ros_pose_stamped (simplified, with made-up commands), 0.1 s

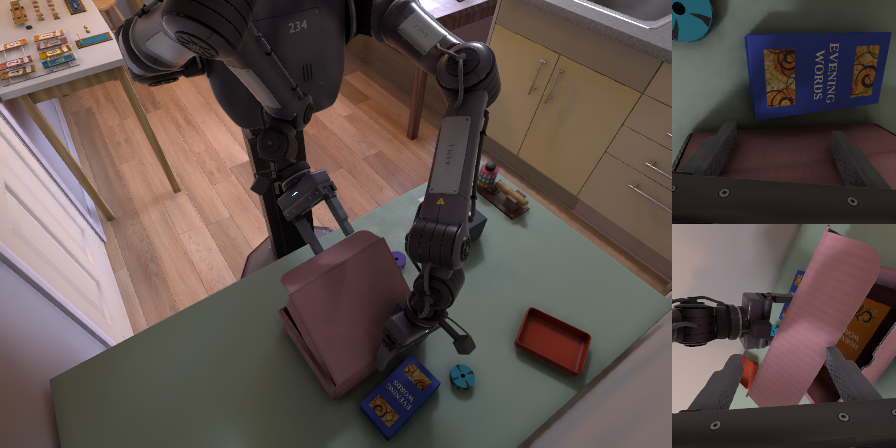R 419 -27 207, 84 17 -51, -33 -58 -74, 79. L 615 27 50, 6 -27 -96, 18 -94 28, 90. Base. Camera 847 -184 805, -59 23 -77, 40 92 -3
right_pose: {position: {x: 0.4187, y: -0.0273, z: 0.2068}, orientation: {x: -0.794, y: 0.354, z: -0.401, w: 0.288}}
right_gripper: {position: 0.0794}
left_pose: {position: {x: 0.6155, y: 0.0272, z: 0.0503}, orientation: {x: 0.985, y: 0.096, z: 0.015, w: 0.140}}
left_gripper: {position: 0.0898}
base: {forward: 0.0000, left: 0.0000, turn_left: 0.000}

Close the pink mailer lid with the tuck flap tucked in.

right_pose: {position: {x: 0.4286, y: -0.0254, z: 0.1939}, orientation: {x: -0.791, y: 0.354, z: -0.404, w: 0.292}}
right_gripper: {position: 0.0793}
left_pose: {position: {x: 0.6143, y: 0.0267, z: 0.0495}, orientation: {x: 0.986, y: 0.093, z: 0.014, w: 0.140}}
left_gripper: {position: 0.0904}
